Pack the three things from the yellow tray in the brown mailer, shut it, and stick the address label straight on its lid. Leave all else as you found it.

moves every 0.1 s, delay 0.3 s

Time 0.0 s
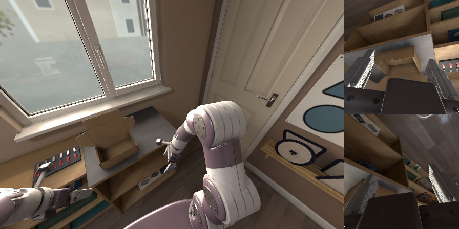C539 R492654330465593493508496400094e524545295 L406631287500592538400503493094e451538231 E478539

hold
L500499500 E510503
E534512
E568523
E600534
R500499499 E620541
E625542
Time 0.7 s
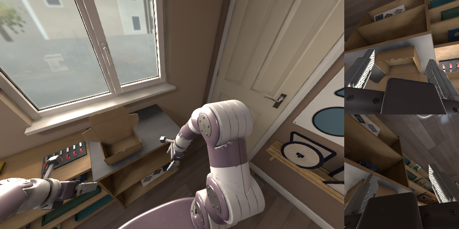C540 R496654331464593495504496400094e526544294 L408631291502592538400503497094e451538233 E480540

E612538
E584528
hold
hold
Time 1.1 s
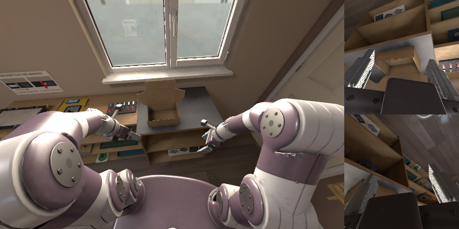C550 R548650320466593513453496412094e556541273 L452627329521592532412503548094e461534258 E510550

hold
hold
hold
hold
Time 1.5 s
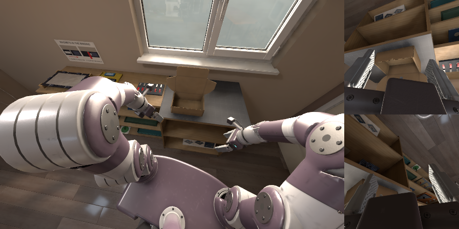C555 R566649308470593520435496424094e564539260 L475625338527592527425503566094e468532266 E522554

hold
B500501499
B500506496
B500513491
B501521486
B501529481
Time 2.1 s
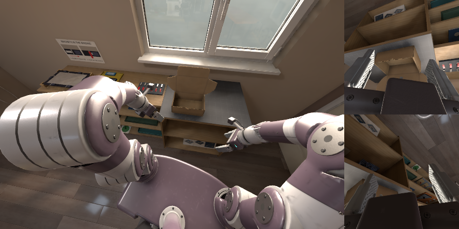C555 R567649307470593521434496425094e564539260 L475625338527592527425503566094e468532267 E523554

B501537476
B501543471
R499499500 B502549467
L499500500 B503555463
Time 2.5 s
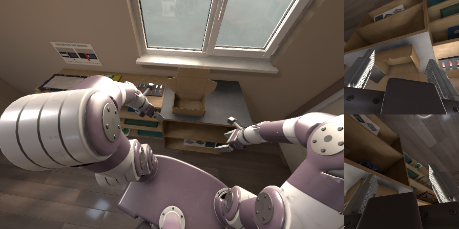C555 R566649307470593521434496425094e565539260 L475625338527592527425503566094e469532266 E523554

B503560460
B503564457
B503567454
B504570453
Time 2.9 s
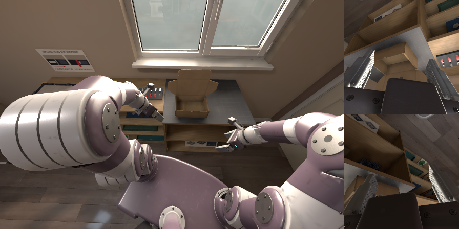C555 R567649308470593521434496425094e566539260 L475625338527592527425503566094e470532265 E523554

B504572452
B504573451
B504572451
B504571452
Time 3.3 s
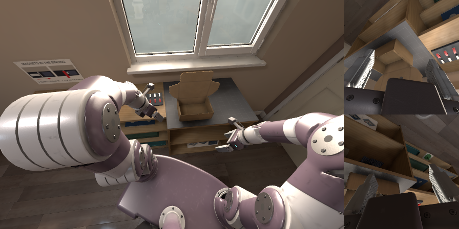C555 R567649308470593521434496425094e567539260 L475625338527592527425503566094e471532265 E523554

B504569454
B503567455
B503563457
B503558460
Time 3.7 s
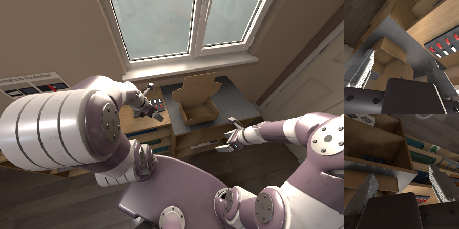C555 R567649307470593521434496425094e568539259 L476625338528592527425503566094e471532265 E523554

B503553464
B502548468
B501542473
B501534477
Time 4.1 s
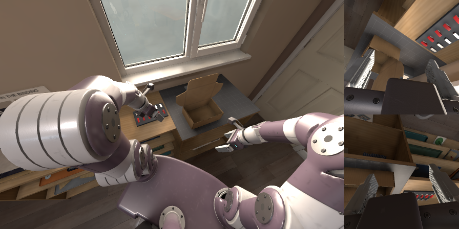C555 R567649307470593521434496425094e568539259 L476625338528592527425503566094e471532265 E523554

B501527482
B500519487
B500511492
hold
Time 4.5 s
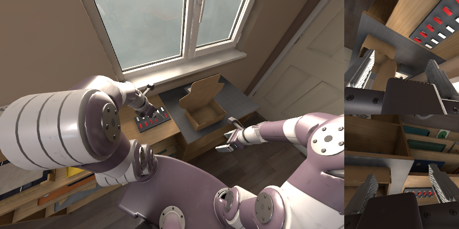C555 R567649307471593520434496425094e567539259 L476626338528592527425503566094e470532265 E523554

hold
hold
hold
hold
